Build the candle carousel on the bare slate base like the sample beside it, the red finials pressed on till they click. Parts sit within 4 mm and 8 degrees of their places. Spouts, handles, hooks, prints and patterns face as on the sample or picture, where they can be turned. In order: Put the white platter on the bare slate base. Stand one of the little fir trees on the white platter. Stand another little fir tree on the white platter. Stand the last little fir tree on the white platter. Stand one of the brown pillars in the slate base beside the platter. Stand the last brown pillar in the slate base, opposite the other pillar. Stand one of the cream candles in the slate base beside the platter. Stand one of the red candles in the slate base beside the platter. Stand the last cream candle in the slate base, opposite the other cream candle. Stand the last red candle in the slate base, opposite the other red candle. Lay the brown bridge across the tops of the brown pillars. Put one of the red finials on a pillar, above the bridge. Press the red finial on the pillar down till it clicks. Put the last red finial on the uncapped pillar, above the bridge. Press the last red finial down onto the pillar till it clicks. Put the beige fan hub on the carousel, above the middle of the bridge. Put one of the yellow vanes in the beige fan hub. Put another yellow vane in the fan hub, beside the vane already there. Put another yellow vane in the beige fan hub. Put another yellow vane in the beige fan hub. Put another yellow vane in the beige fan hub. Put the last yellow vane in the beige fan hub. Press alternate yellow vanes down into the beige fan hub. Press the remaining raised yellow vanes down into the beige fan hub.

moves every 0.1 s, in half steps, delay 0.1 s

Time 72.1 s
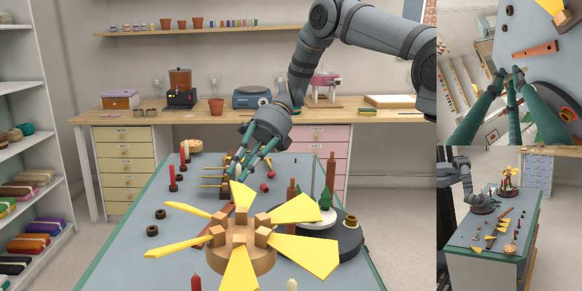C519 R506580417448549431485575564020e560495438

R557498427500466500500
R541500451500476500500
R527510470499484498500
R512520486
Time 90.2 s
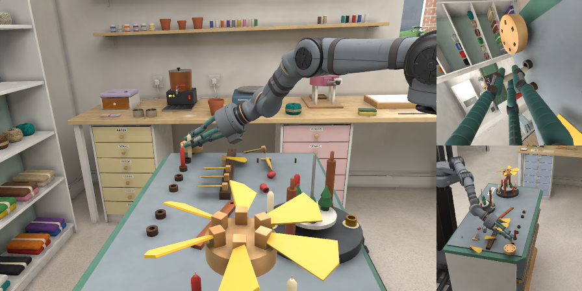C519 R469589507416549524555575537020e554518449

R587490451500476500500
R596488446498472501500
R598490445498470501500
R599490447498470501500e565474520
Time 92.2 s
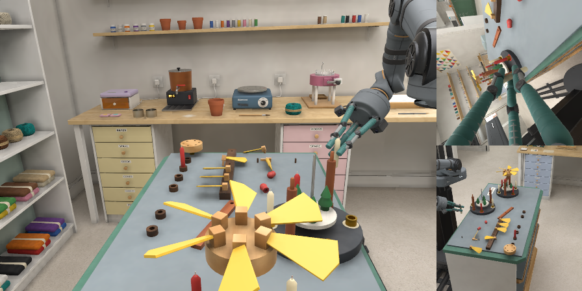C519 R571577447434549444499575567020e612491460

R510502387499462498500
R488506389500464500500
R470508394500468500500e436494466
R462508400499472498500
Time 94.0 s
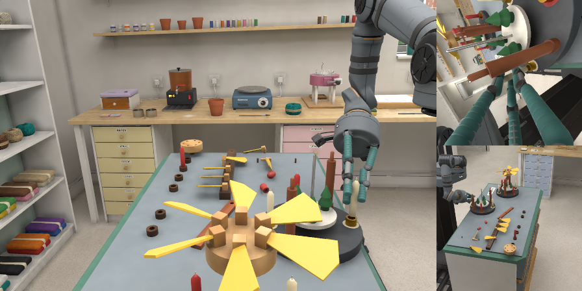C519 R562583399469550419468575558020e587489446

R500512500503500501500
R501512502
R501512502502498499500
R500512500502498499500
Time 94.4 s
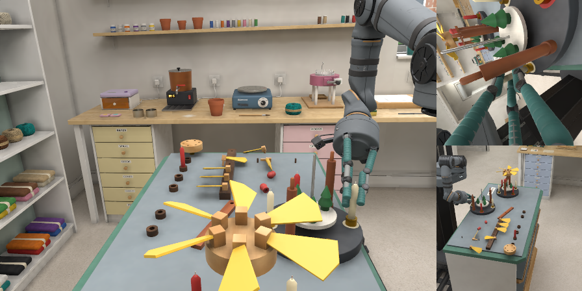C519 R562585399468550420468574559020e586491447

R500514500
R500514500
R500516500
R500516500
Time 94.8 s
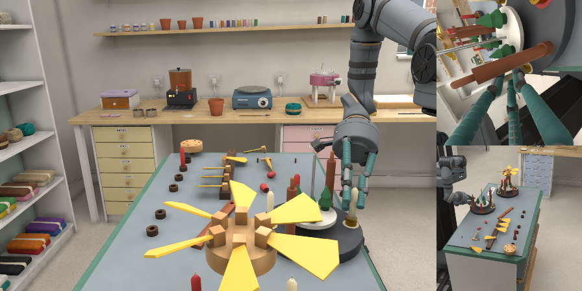C519 R562587399469551419468574559020e586492447

R500516500
hold
R500500500500500500500
R500500500502500499500
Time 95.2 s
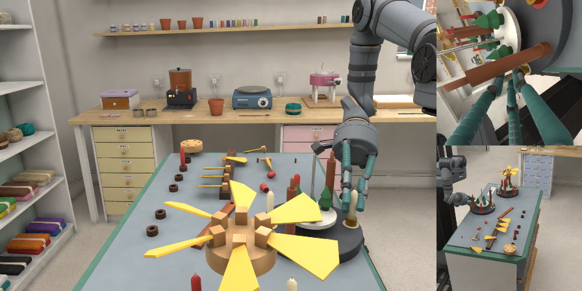C519 R562588399469550419468575559020e586494448

hold
hold
hold
hold
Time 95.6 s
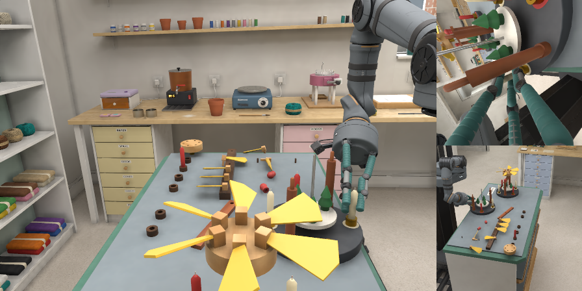C519 R562588399469551420469574559020e586493448

R500500500500500500518
hold
hold
hold
hold
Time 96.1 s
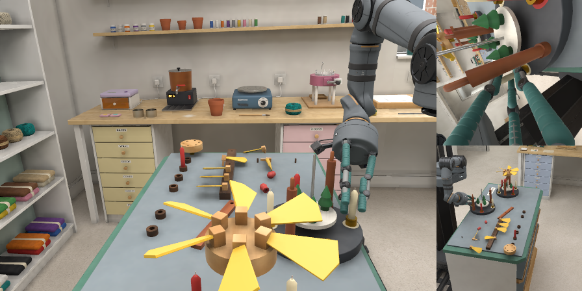C519 R562588399469551420469574559036e586493448

hold
hold
R504492511
R512480532
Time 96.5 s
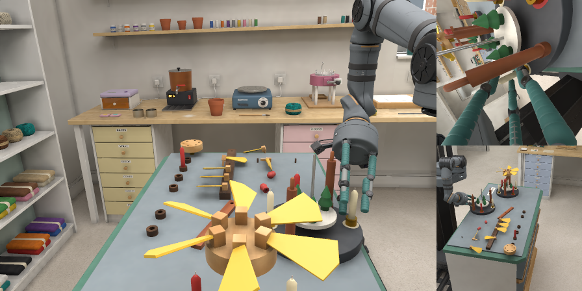C519 R562588400469551420469574559038e586492448

R523466554504502502500
R531454572508506505500
R533450576510510506500
R527454570511514507500
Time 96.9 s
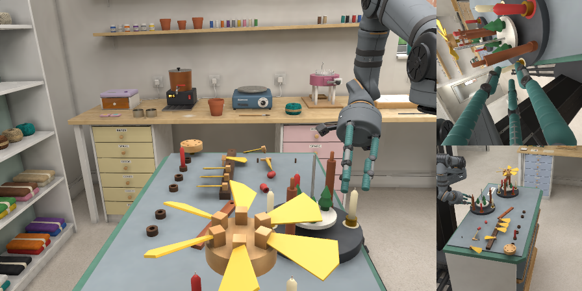C519 R567580412465554423469571563038e591486449

R510464564514516508500
R486474564515518510500
R458484567518520510500
R432492570520522511500
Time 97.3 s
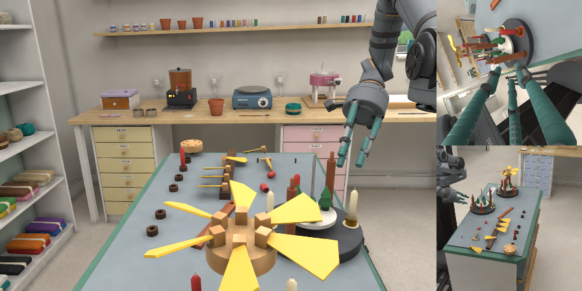C519 R566572428451560437475560576038e599477447

R415500569520522511500
R407506562520522511500
R403510560520522511500
R404512557520522511500e462518478
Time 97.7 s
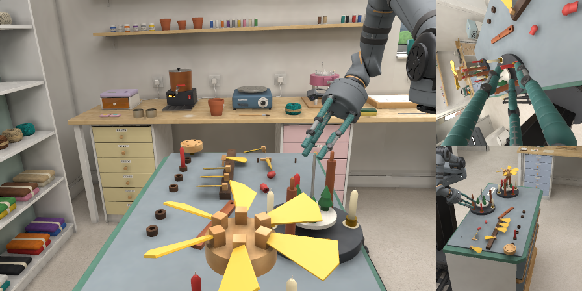C519 R546573442437564455483546587038e592477444

R404512557518522510500
R405512556519522509500
R404512557520522511500
R404512557520522511500
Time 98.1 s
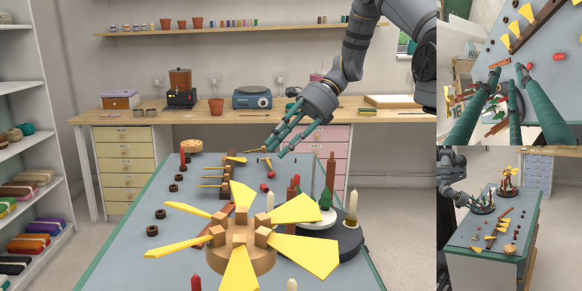C519 R525576455427563473494533594038e583481441

R404512557519522509500
R404510557519522509500
R404512557522522510500
R405514556522522510500
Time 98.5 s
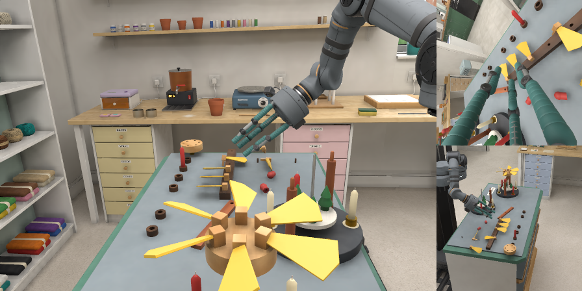C519 R507577465421560490504521598038e575485439

R406518558519522509500
R407522559519522509500
R412530559519522509500
R420536557519522509500
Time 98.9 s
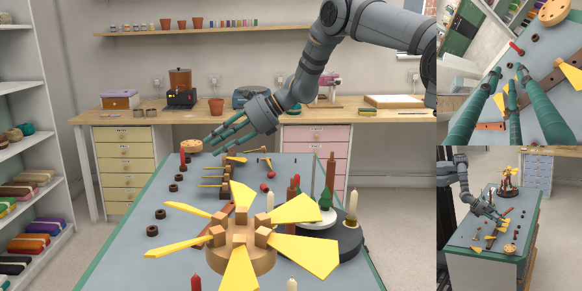C519 R487582478417554510517508598038e565495436

R434536546516518507500
R447532529510512506500
R467520515e481542488
R486510504e492522491
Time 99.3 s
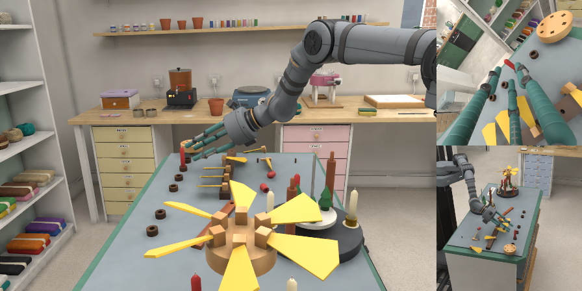C519 R473589487416548523527501596038e555511434

R497502499502502499500
hold
R500502500
hold
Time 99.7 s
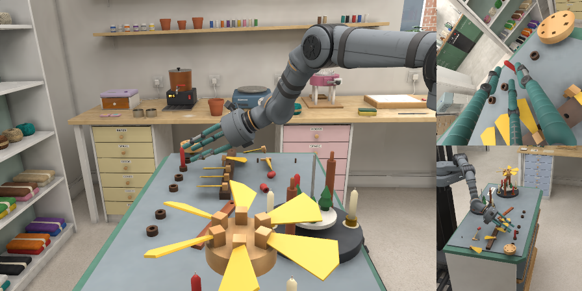C519 R472589487416548524528500596038e555511433

hold
hold
R489506504
R476514507
R468520509
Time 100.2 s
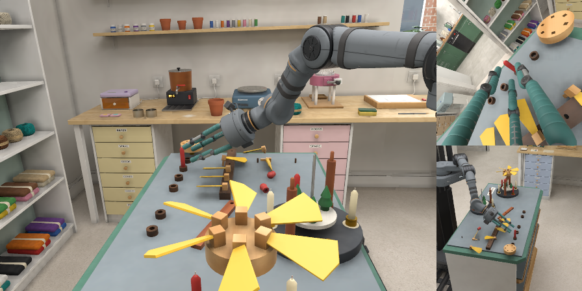C519 R471590487416548524528500596038e553513434

R467520510
R470518508
R476514507
R486506504
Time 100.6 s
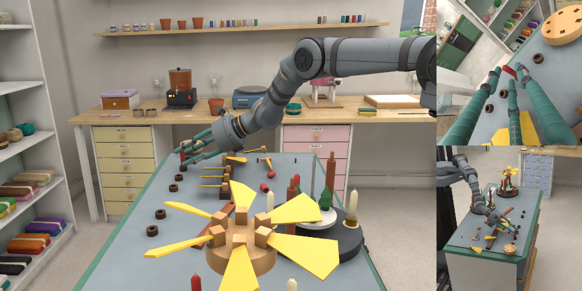C519 R464594489416549524527500596038e550519436

R497502502
hold
R500500500
R500500500500500500462
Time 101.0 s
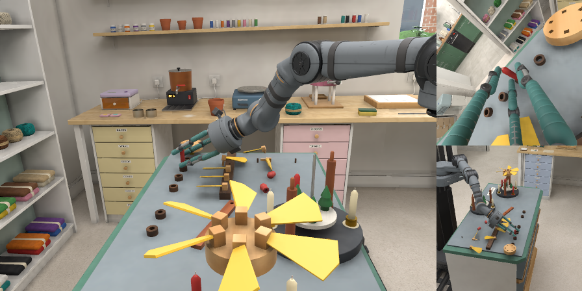C519 R463595490416549524528500596038e549519436

hold
hold
hold
hold
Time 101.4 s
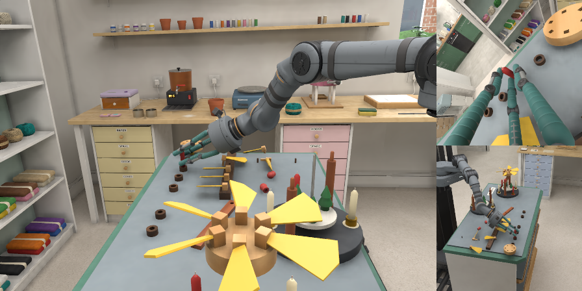C519 R463595490416549524528500596023e550519436

hold
hold
hold
R500498500
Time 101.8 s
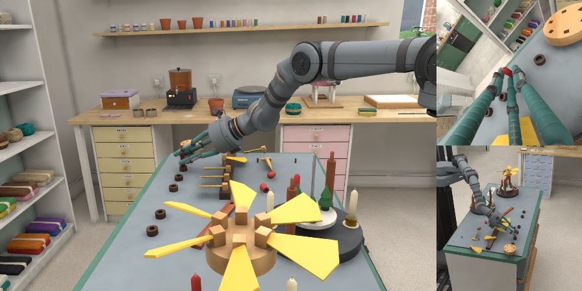C519 R463595490416549524528500596021e550519436

R499484498
R501468497
R509464488500498500500
R520470474500494500500
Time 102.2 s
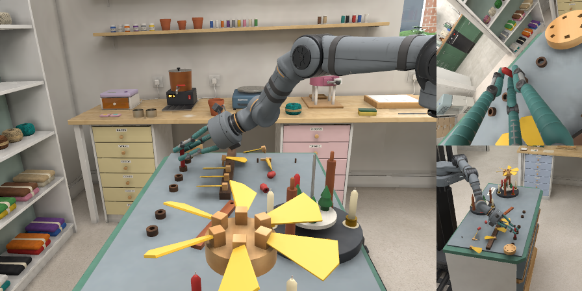C519 R464589489416549524527500596020e550514434

R531466454500488500500
R542458438500484500500
R553452425500480500500
R556450418498478501500
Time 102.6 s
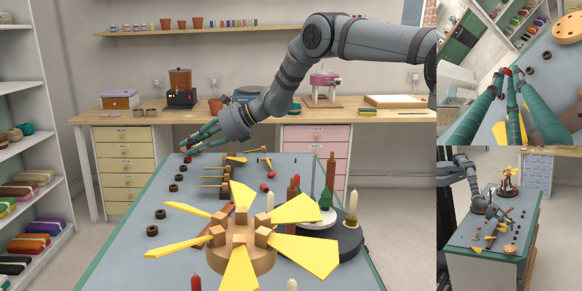C519 R473580476414548516518499598020e556502429

R556450418497476499500
R554450419499476498500
R556450418500476500500
R556448418498478501500
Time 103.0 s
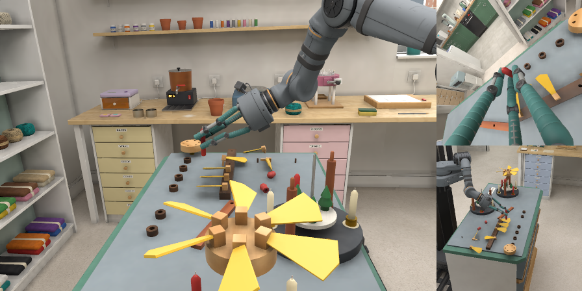C519 R484571461413549504504499600020e562491425

R557448420498478501500
R556450418497476499500
R558454417497476499500e538454470
R560458416498476501500e540458465
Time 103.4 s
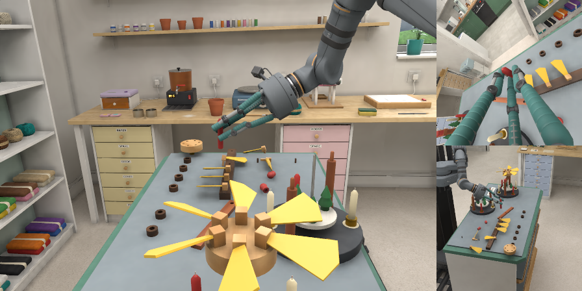C519 R498558442413549490488499599020e573475416

R562464412498476501500
R562470412497476499500
R562474412497476499500
R562480412500476500500
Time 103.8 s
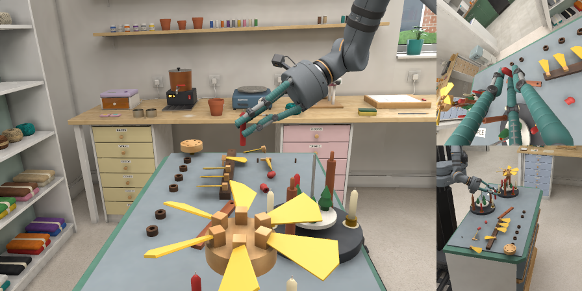C519 R510552425415549478474499597020e580468410

R565486409500476500500
R566492408498476501500
R565498409497476499500
R565502409497476499500e528490477
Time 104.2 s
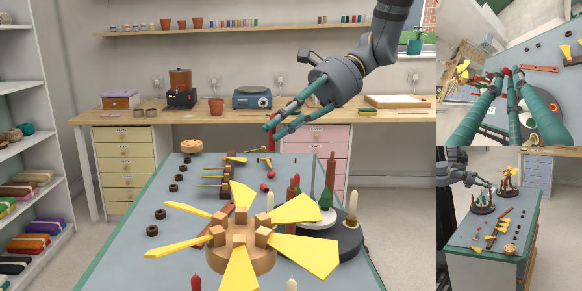C519 R526549403421548463458499591020e588461403

R567508409499476498500
R566516410500476500500
R561532418498474501500
R552548430497472499500
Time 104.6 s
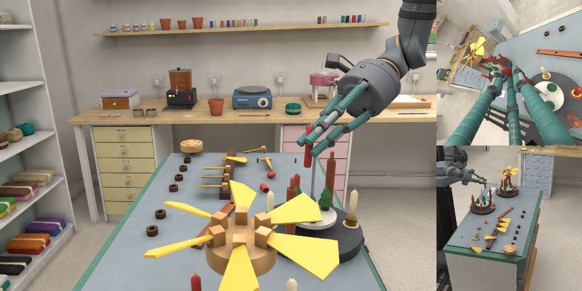C519 R538551386426548453445498584020e593461400

R536564451499474498500
R522578471501478497500
R509592488501480497500e480580553
R504598495502482499500
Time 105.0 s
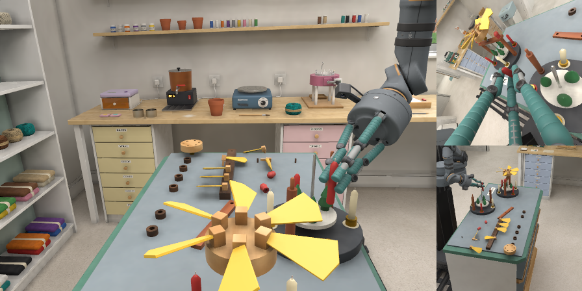C519 R545569377437547438430500571020e593476413

R501584497502488499500
R500562500503494498500
R501532502
hold
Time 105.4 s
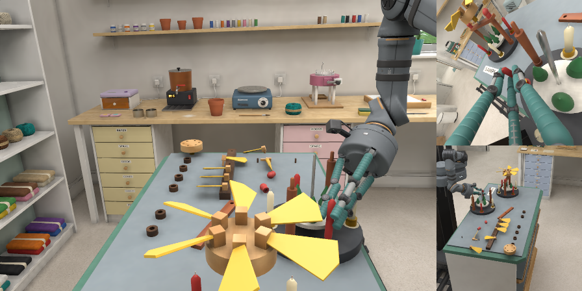C519 R546582377442548434425500566020e590488420

hold
hold
R500500500
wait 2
R500502500
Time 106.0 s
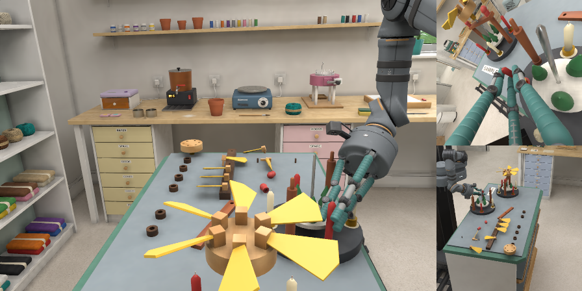C519 R546583377442548435425499566020e590488420

R500508500499500498500
R500510500
R500512500501500497500
R500512500
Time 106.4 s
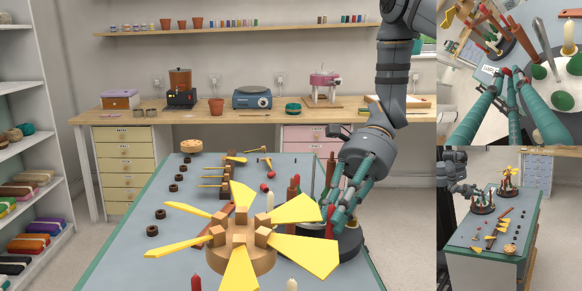C519 R546584377442549435425500566020e589490421

R500512500
R500512500
R499514498
R499516498
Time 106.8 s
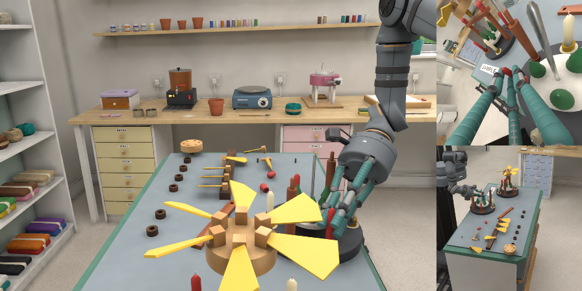C519 R546586377442549435425501567020e589491421

R499516498
R497514499
hold
R499508498
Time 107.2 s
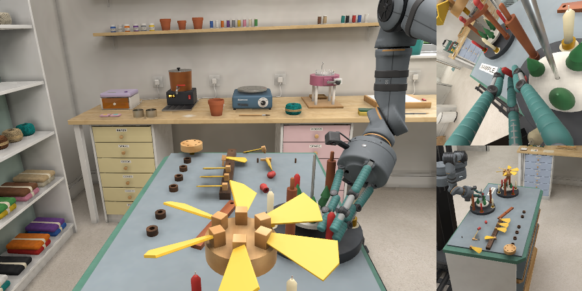C519 R546588377442549435425501567020e589493422

hold
hold
R499504498500500500513
R500500500
R507494508
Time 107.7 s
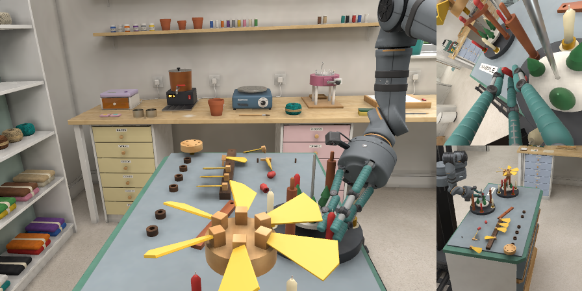C519 R546588377442549435425500567024e589493422

R515486514
R523482524
R526478529
R522480526
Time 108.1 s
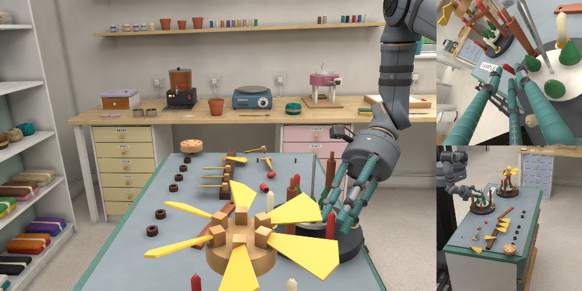C519 R550584382442549435426500567033e594490424

R518486519
R511492510
hold
hold
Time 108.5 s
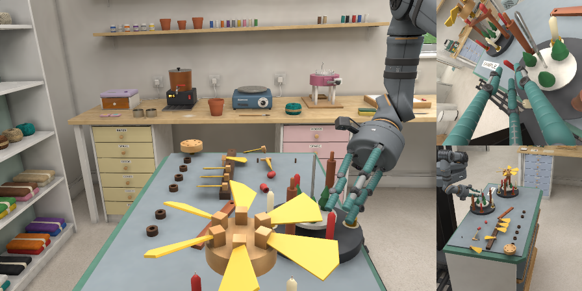C519 R553582384442549435426500567033e596488424

hold
hold
R490480494505498497518
R478456487512496493500e469436444
R468434477517496490500e461400407
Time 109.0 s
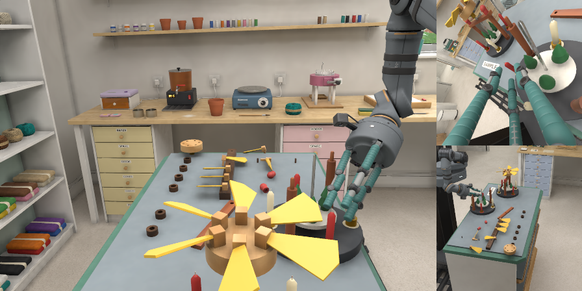C519 R551578383444553436425500566039e592481419

R460420472520494486500
R450418478523492484500
R440422484523492484500
R434434490524494486500
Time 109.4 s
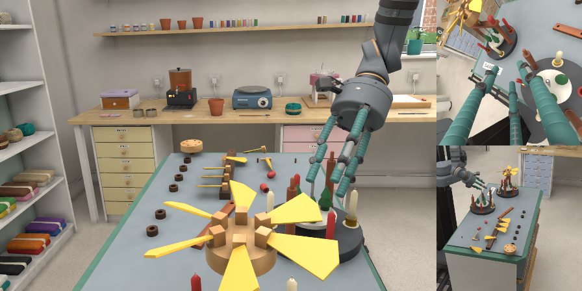C519 R542563379453568443422498562051e585463399

R432450498522494487500
R431466508519494489500
R430480516516496491500
R440492517512498493500
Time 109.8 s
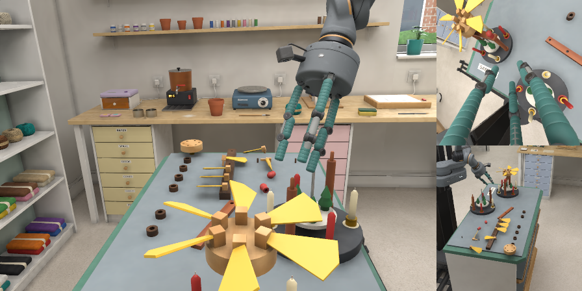C519 R525553379465582455418496557051e577453378

R450500518512498493500
R443516529517496490500
R427532541522494487500
R426552551526494485500
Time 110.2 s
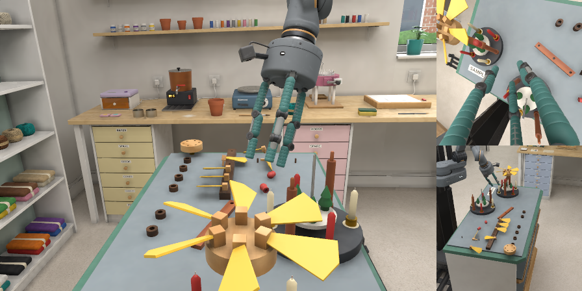C519 R512556385474590464416497554051e567456379

R434568557529494485500
R449580560527494486500e429558521
R461588560527494486500e432564519
R467592559527494486500e436566517
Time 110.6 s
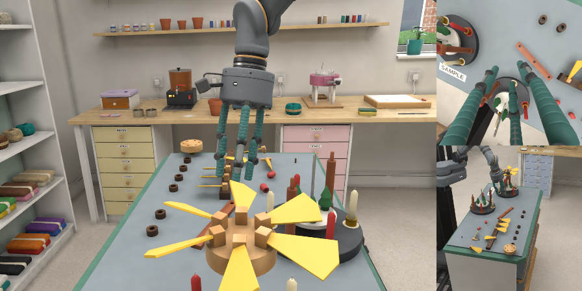C519 R500572398487597482412498548051e550468384

R471590557525494488500e438568518
R474586555522494487500e447570513
R479576547521494488500e454564509
R488562530515496494500
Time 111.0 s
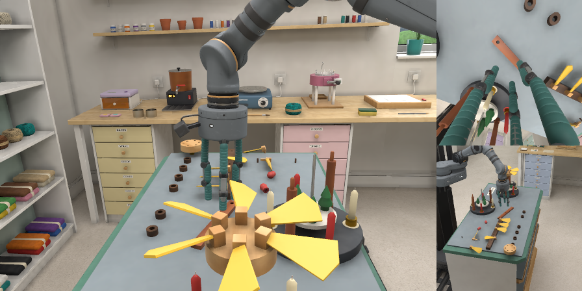C519 R495589408497600495410499544051e540480387

R495548515
R501526506
hold
R503502501
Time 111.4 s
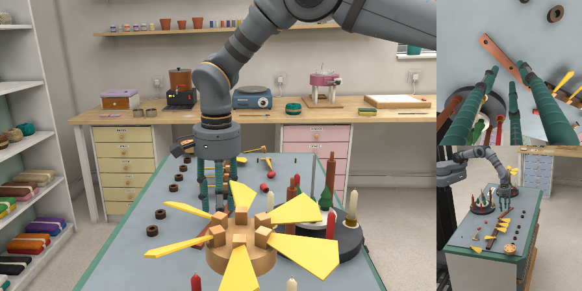C519 R493597411499600500410499543051e535488388

hold
hold
hold
R500512500
R500526500
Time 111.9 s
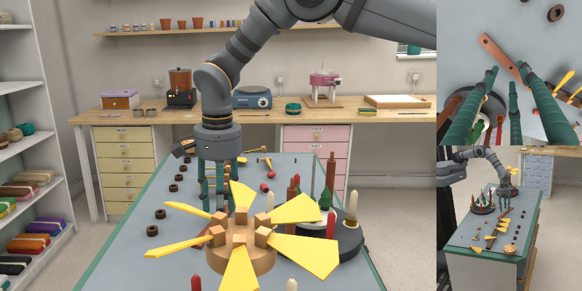C519 R493597411499600500410499543051e536488388

R498532501
R498528501
R500516500
hold
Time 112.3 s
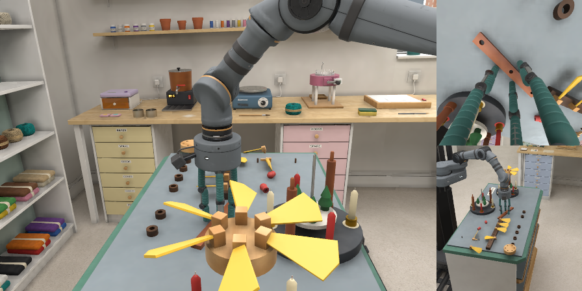C519 R493603411499600500410499543051e534492389

hold
R502502499500500500460
R502502499500500500460
R500502500500500500460
R499502498500500500460
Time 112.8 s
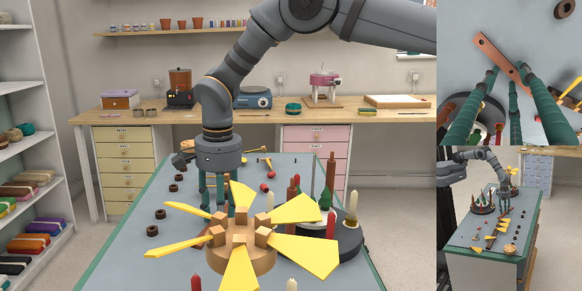C519 R494603411499600500410499543043e534492389

R498502501500500500460
hold
hold
hold
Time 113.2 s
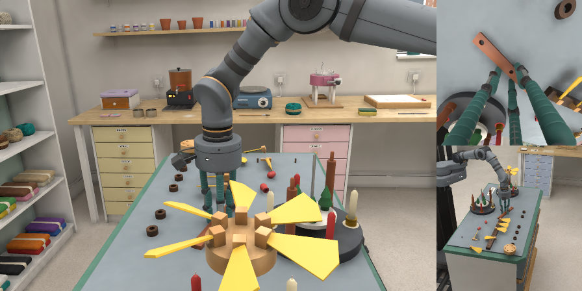C519 R494603411499600500410499543035e534492389

R500494500
R503482501
R514468504500502500500
R529456506500506500500
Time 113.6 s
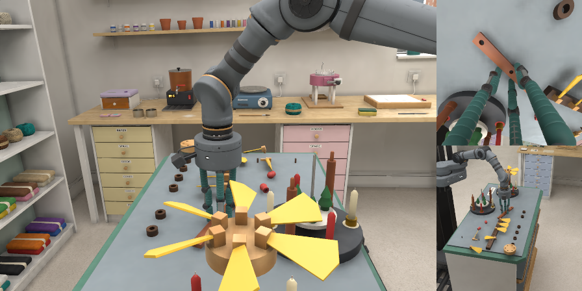C519 R494601411499600500410499543035e536489388

R547444509500508500500
R560432511499510498500
R565426513499510498500
R566426510498510497500
